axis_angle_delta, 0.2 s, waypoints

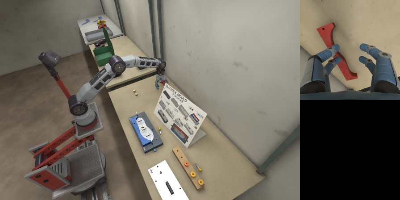R 1017 33 87, -2 -2 -100, -86 51 1, 49, tips 18 -32 147, 18 33 147, -18 32 146, -18 -33 147. Base. Camera 529 -1001 1035, 23 68 -69, 90 -42 -11

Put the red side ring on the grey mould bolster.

position: 3.7 1.3 -0.8; rotation: 0.03 -0.08 1.00 8.7; gripper: 4.9; thumb: 0.0 0.0 0.0; index: 0.0 -0.1 0.0; middle: 0.0 0.0 0.0; ring: 0.0 0.1 0.0
